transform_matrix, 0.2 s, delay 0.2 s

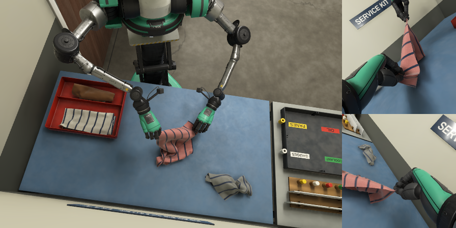R 605 -84 1041, 29 9 -95, 91 29 30, 0, tips 13 47 123, 22 51 126, 4 50 125, -13 47 122, -27 49 109. L 573 134 903, 42 -38 -82, -60 57 -57, 0, tips 15 -43 124, 24 -53 126, 5 -52 127, -12 -47 121, -27 -49 109. Base. Camera 896 -146 2083, -34 13 -93, 19 98 7
right matrix: -0.307 0.908 0.286 0.605 0.952 0.294 0.089 -0.084 -0.004 0.300 -0.954 1.041; gripper: 0.000; thumb: 0.013 0.047 0.123; index: 0.022 0.051 0.126; middle: 0.004 0.050 0.125; ring: -0.013 0.047 0.122; little: -0.027 0.049 0.109
left matrix: -0.683 -0.598 0.421 0.573 -0.731 0.569 -0.378 0.134 -0.013 -0.565 -0.825 0.903; gripper: 0.000; thumb: 0.015 -0.043 0.124; index: 0.024 -0.053 0.126; middle: 0.005 -0.052 0.127; ring: -0.012 -0.047 0.121; little: -0.027 -0.049 0.109
base: 0.000 0.000 0.000

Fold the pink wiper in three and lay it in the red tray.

right matrix: -0.382 0.898 0.221 0.571 0.924 0.372 0.086 -0.090 -0.005 0.237 -0.971 1.000; thumb: 0.017 0.064 0.116; index: 0.020 0.039 0.121; middle: 0.005 0.044 0.123
left matrix: -0.799 -0.513 0.313 0.548 -0.601 0.696 -0.393 0.134 -0.016 -0.502 -0.865 0.876; thumb: 0.018 -0.063 0.116; index: 0.020 -0.039 0.120; middle: 0.004 -0.044 0.123; little: -0.028 -0.050 0.109
